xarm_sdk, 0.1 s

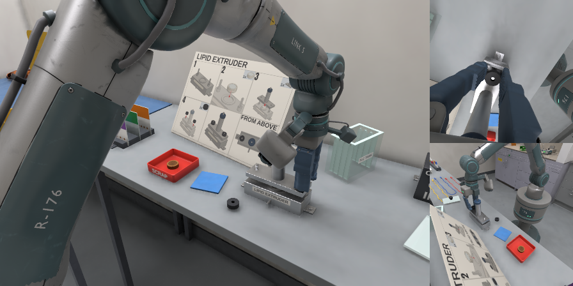R 553 -293 76, 0 0 -100, -95 31 0, 28. Camera -7 -267 473, 84 26 -47, 28 -96 -4
arm.set_servo_cartesian([553.2, -292.6, 76.3, 179.9, -0.2, -107.9])
arm.set_gripper_position(267)

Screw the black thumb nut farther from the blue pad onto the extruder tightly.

arm.set_servo_cartesian([554.5, -284.0, 76.7, 180.2, 0.1, -139.4])
arm.set_gripper_position(173)
